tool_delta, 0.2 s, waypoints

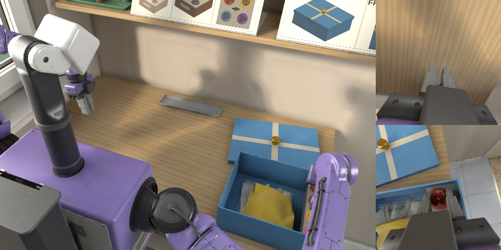R 395 754 641, 20 84 50, 93 -1 -36, 34. L -352 729 963, 9 100 -3, -36 1 -93, 16. Base. Camera 841, 1 64 77, 100 -1 0

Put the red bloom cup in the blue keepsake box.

R500500501501498500515 L501499500500500500500 B500500500
